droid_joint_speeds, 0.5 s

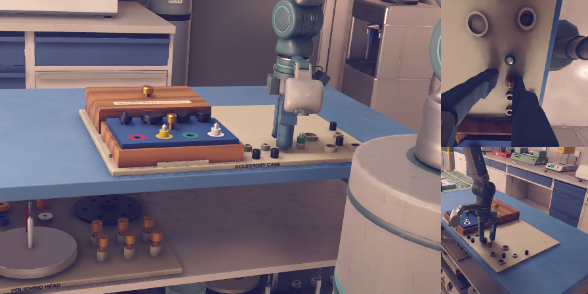R joints -35 35 125 0 20 -63, 387 247 33, 0 0 -100, -99 -14 0, 31. Torso joints 236. Base. Camera -906 343 455, 94 2 -33, 5 -100 8

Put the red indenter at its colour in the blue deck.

[0.00, 0.01, -0.01, 0.00, 0.00, 0.00, 0.86, 0.000, 0.000, 0.000, 0.000]
